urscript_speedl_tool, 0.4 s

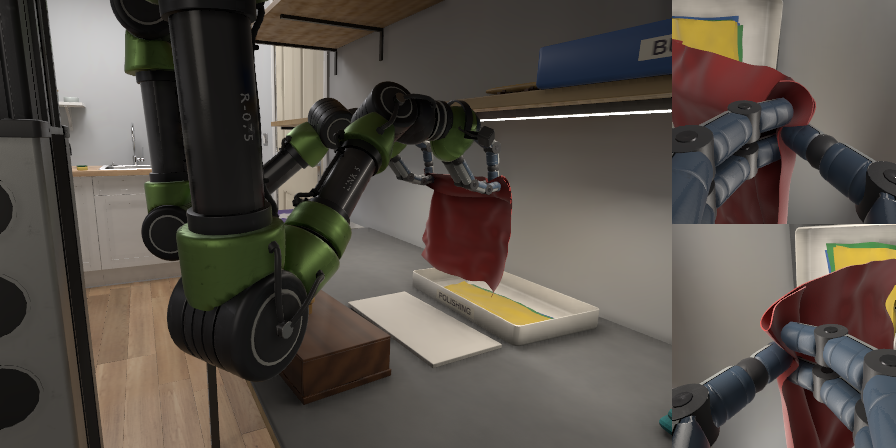R 260 64 699, 68 66 32, -60 75 -28, 0, tips 0 -4 144, 12 7 146, -12 6 147. L 186 70 856, 67 67 32, 61 -74 29, 0, tips 0 7 144, 12 -4 146, -12 -4 146. Base. Camera 1147, 0 20 98, 100 -1 0

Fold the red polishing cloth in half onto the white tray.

speedl(in_tool([-0.002, -0.002, -0.001, 0.00, 0.00, 0.00]), a=5) # right
rq_move(255) # right
set_thumb([0.000, 0.000, 0.000]) # right
set_index([0.000, 0.000, 0.000]) # right
set_middle([0.000, 0.000, 0.000]) # right
speedl(in_tool([-0.001, 0.001, 0.000, 0.00, 0.00, 0.00]), a=5) # left
rq_move(255) # left
set_thumb([0.000, 0.000, 0.000]) # left
set_index([0.000, 0.000, 0.000]) # left
set_middle([0.000, 0.000, 0.000]) # left
set_base([0.000, -0.001, 0.000])
